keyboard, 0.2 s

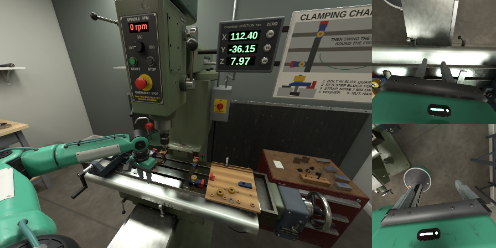R 539 172 -29, 0 100 0, 85 0 -53, 110. L -190 491 477, 0 100 1, -89 -1 45, 36. Base. Head 32 24. Camera 552, 0 41 91, 100 0 0

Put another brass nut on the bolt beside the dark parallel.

L> d56 f1 s17 q12
